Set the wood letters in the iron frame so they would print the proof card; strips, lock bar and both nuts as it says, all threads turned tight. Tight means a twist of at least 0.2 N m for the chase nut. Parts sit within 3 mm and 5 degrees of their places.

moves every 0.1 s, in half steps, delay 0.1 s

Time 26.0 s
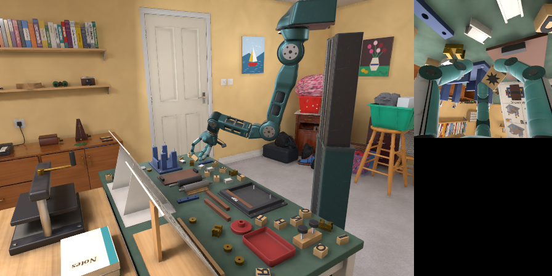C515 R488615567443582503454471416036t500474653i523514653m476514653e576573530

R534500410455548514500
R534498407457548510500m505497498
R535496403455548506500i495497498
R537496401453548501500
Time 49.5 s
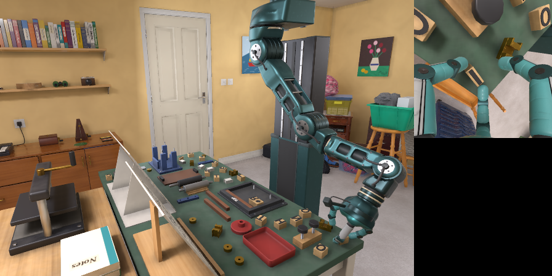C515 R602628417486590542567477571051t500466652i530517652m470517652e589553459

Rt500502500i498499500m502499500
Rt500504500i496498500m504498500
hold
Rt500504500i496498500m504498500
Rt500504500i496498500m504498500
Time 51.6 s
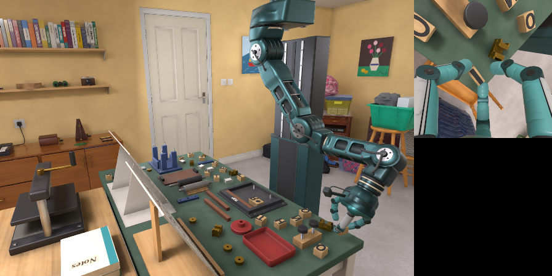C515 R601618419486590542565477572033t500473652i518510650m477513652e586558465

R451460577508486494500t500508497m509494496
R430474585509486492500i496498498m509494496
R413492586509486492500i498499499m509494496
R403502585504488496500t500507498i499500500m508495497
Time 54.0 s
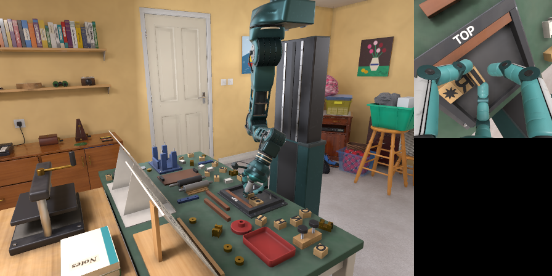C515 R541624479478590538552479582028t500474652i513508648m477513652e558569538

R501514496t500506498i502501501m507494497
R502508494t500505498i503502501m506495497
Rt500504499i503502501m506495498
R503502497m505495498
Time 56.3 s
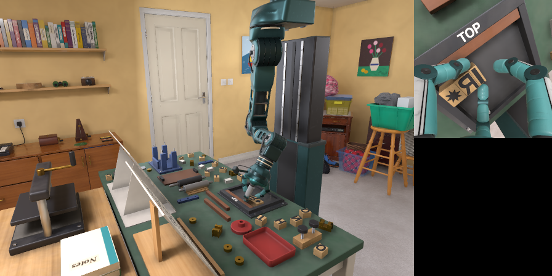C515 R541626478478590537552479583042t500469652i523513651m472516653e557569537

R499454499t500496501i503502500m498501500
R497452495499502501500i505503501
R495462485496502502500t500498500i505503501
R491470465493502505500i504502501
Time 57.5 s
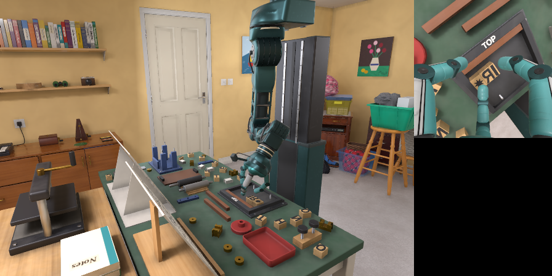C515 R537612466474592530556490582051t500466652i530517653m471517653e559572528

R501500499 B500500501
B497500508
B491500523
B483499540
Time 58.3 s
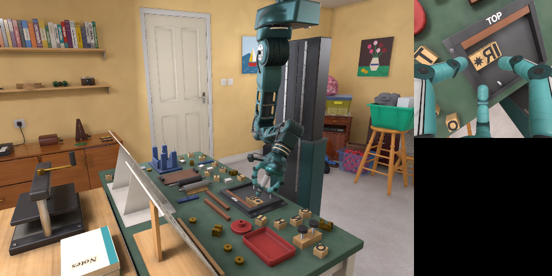C515 R556612465469592524541490591051t500466652i530517653m471517653e567572531

B472498569
B475498561
B480499550
B485499535
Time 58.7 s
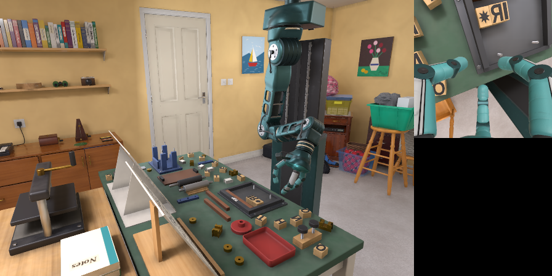C515 R574612468465592518524490597051t500466652i530517653m471517653e572572533

R496502499 B492500520
B500500510
B509500515
B517500532
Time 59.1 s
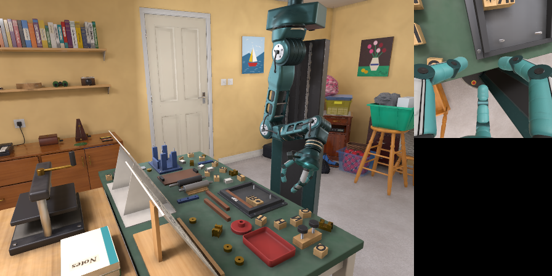C515 R581612470464592516517490598051t500466652i530517653m471517653e575572535

B526501549
B532502562
R501500496 B536502569
B537502570
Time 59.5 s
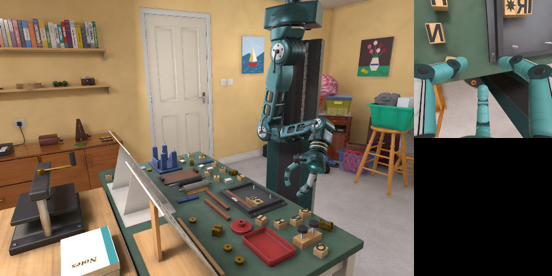C515 R584612461462592511504490599051t500466652i530517653m471517653e569572524

B537502568
B532502562
B526501550
B518501533
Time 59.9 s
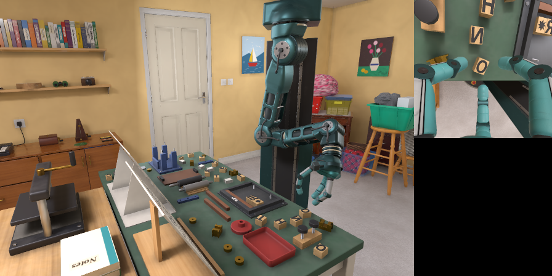C515 R590612446461592504485490598051t500466652i530517653m471517653e564572506

B509500516
R499500504
hold
hold
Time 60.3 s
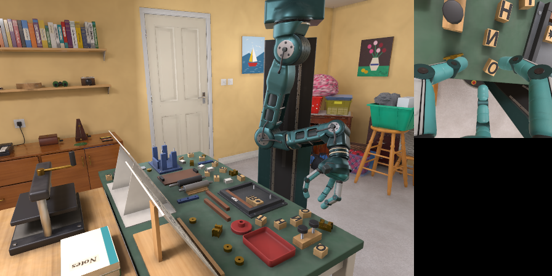C515 R593613442461592501478490597051t500466652i530517653m471517653e563572501

R499500499500502500500
hold
R500500497
hold
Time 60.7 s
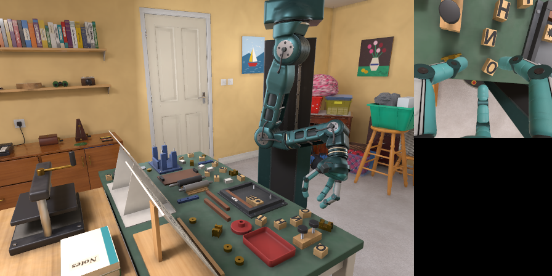C515 R593613442461592502480490597051t500466652i530517653m471517653e563572501

hold
R503504476505510507500
R507510444511524512500
R509514412518536519500
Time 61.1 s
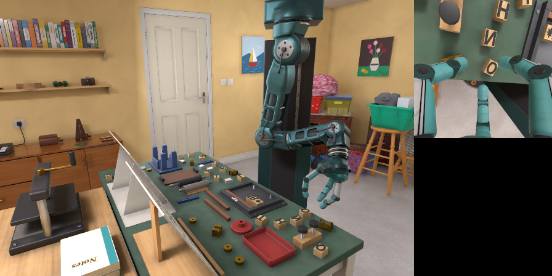C515 R593613441459591503482488598051t500466652i530517653m471517653e565573499

R504514394524542524500
R491510390526546525500
R478508398523544523500
R471504410520540520500
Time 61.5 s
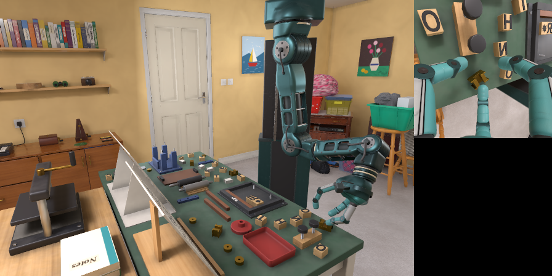C515 R592616419450579535519470594051t500466652i530517653m471517653e590571467

R468502418517536517500
R467502428514532515500
R472506438511526512500
R481512459507518507500
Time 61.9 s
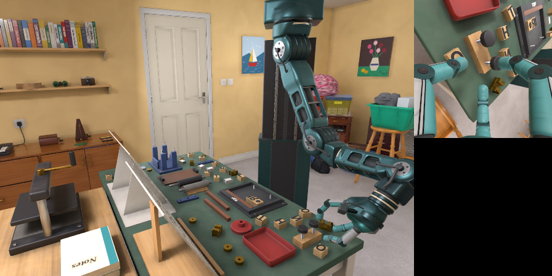C515 R585616403454567558546463580051t500466652i530517653m471517653e596559442

R487516478503510503500
R493512493501504501500
hold
hold
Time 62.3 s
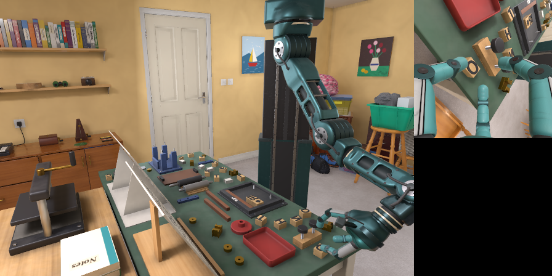C515 R583618399456564563553461576051t500466652i530517653m471517653e597554435

hold
R498516509499492499500
R494530519500486500500
R490536523500488500500
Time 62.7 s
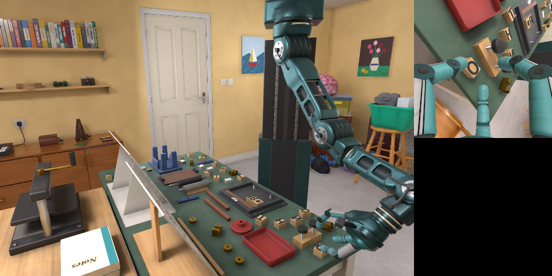C515 R583619399455564562551461577051t500466652i530517653m471517653e596555436

R487530518
R489524512
R492518509
hold
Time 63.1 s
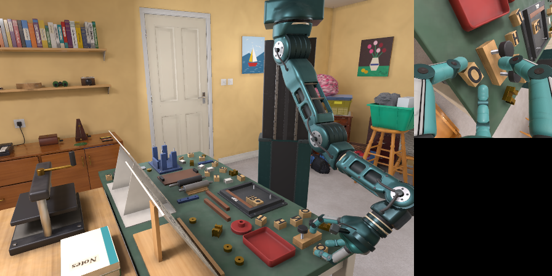C515 R581626403452564560547461579051t500466652i530517653m471517653e595558440

hold
R500500500
Rt500504501i495497500m505497500
hold
Rt500504500
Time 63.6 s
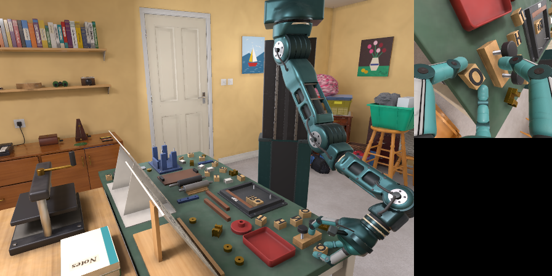C515 R580627404452564560547462579050t500466652i529517653m471517653e595559441

Rt500506500i496498500m504498500
Rt500505498i495497498m505497498
Rt500502500i498499500m502499500
Rt500503499i496498499m505497498
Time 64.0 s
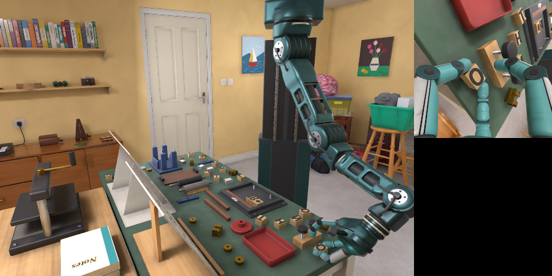C515 R580627403452564560547461579038t500472653i523513652m476514653e595559441

Rt500508498i492495497m510494496
Rt500513495i486492493m516491493
Rt500511496i489494495m514492494
Rt500510497i496498499m512493496
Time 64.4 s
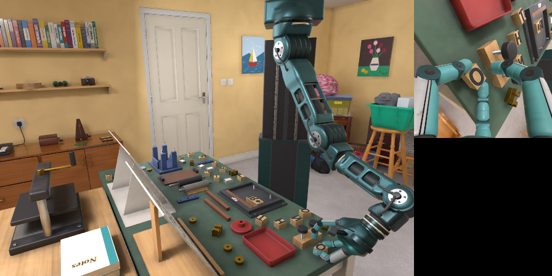C515 R580627404452564560547461579030t500473652i515509649m478513652e595559441

Rt500507498i503502502m509495497
Rt500506498i506503503m507496498
Rt500504499i506504503m505497498
Ri506503503m504498499
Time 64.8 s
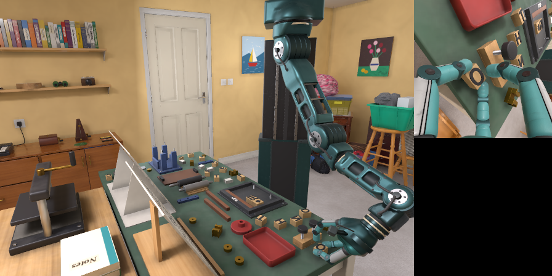C515 R580627404452564560547461579029t500473653i514508649m477513653e595559441

R500486500t500503499i505503502m503498499
R500462500t500502499m502498499
R511450502499498499500i503502501
R530452508499492499500
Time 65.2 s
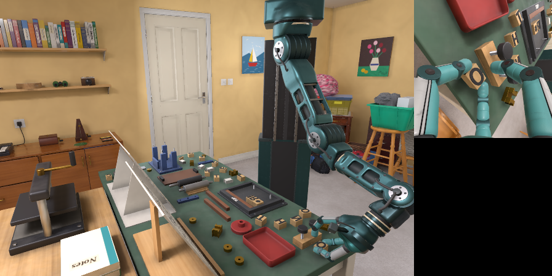C515 R580622403452565559547462580034t500472653i519511651m477513653e594561444

R556456515500486497500
R584460523501480496500t500503499i499500500m504498499
R601470534502474494500t500504499i498499499
R607484545502470494500m505497498
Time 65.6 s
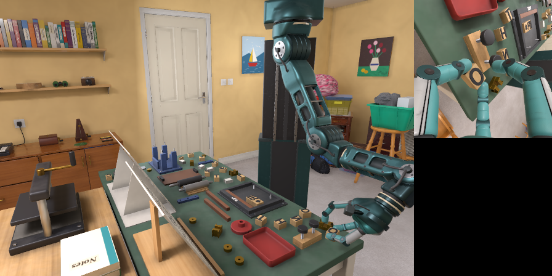C515 R591614406448567554538461584035t500472653i521512652m477513653e598562448

R605490553501466496500
R600486559500464494500m504497498
R596480567498464493500t500503499i501500500m503498499
R593476570498464493500
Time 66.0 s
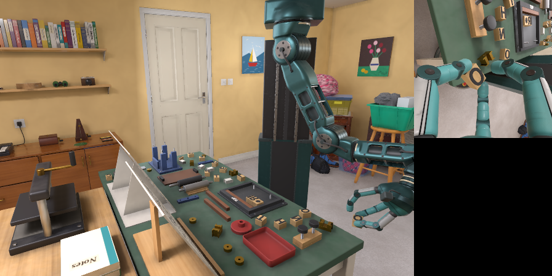C515 R616610418438569537511460591034t500472653i519511651m477513652e607565460

R582476562498466493500
R565480550498472493500
R543486533500482494500t500504499i499500500m504497499
R518494513m505497498
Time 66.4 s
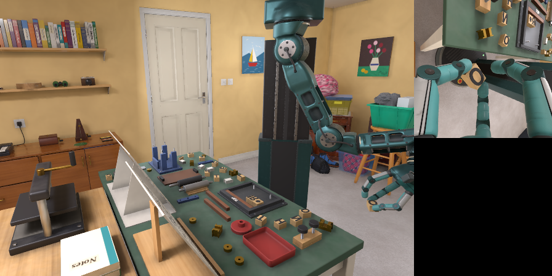C515 R632605430434573521488463592034t500472653i520511651m477513653e611565468

hold
Rt500503499m504497498
Ri501500500m503498499
Rt500502499
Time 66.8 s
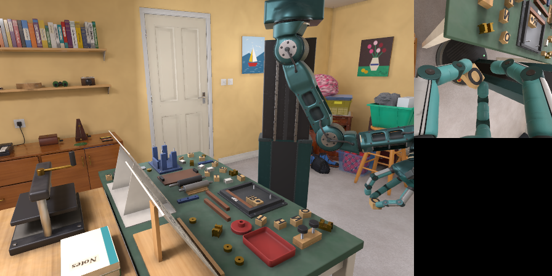C515 R633605430435573520486462592034t500473653i519511651m477513653e612565468

Ri502501500
Rm503498499 B496500498
R500500500t500504499i499499500m505497498 B488500494
Rt500507498i495497499m508495497 B478500489
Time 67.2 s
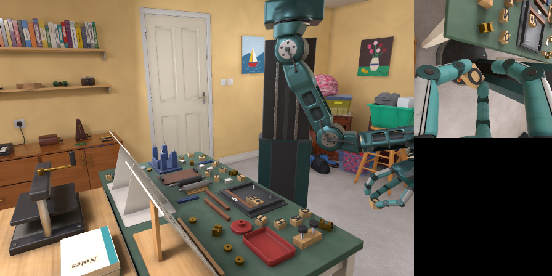C515 R633605431435573521486462592035t500472653i520512651m477513653e612565470

Rt500508497i494496498m509494496 B470500484
Rt500507498m509495497 B461501479
Rt500505499i499500500m507496498 B454501475
Rt500504499i503502501m505497498 B447502473
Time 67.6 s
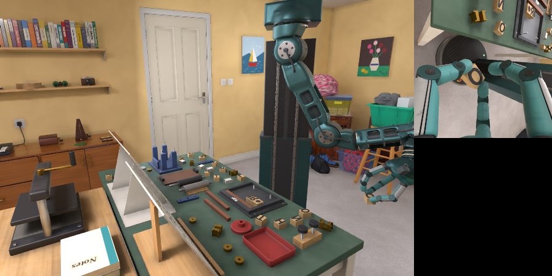C515 R633605440436573523490462592030t500473652i515509650m477513652e613565479

R500500500t500503499i504502502m504498499 B442502471
Rt500503499i504502502m503498499 B436502469
Rt500502499i503502501 B432502468
Rm503498499 B430502466
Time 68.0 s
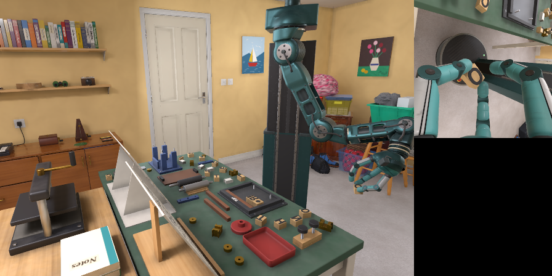C515 R634605462438573529499462592033t500473653i519511652m477513653e620565505

Ri502501500m502499499 B428503466
B428503465
Rm503498499 B428502466
Rt500504499i498499499m505497498 B430502468
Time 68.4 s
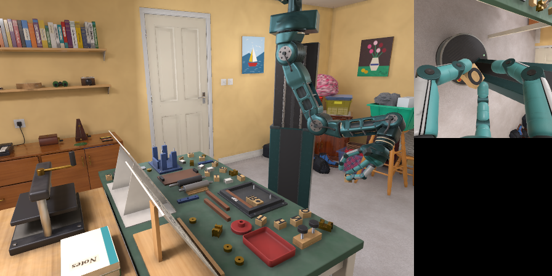C515 R639605486442573535509462592035t500472653i521512652m476514653e629565531

Rt500505499i496498499m507496498 B433502468
Rt500506498m508496497 B437502469
Rt500505498 B442502473
Rt500504498i501500500m505497498 B448502476
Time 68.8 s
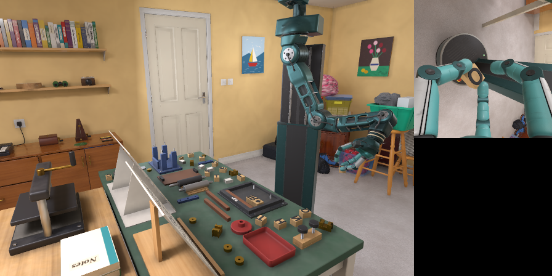C515 R645605508445573541517462591032t500473653i517510651m477513653e639565552

Rt500503499m504498499 B455501480
Rt500503499i503501501m503498499 B463501484
Rm504498499 B471501486
Ri501500500 B480501490
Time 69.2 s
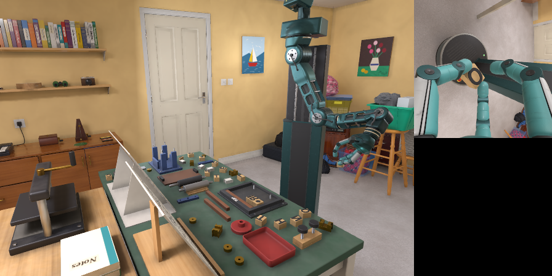C515 R650605521447573544523462590034t500472652i519511651m477513653e646565565

B489500496
hold
Rt500504499i499500500m505497498
Ri499499500m506497498
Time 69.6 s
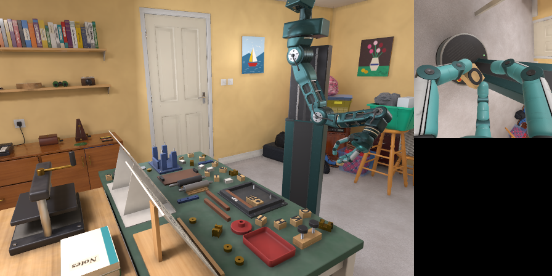C515 R652605524448573544524462590034t500472652i519511651m477513653e647565567

R500500500t500505499
Rt500504499
Ri501500500m504498498
Rt500503499m504498499
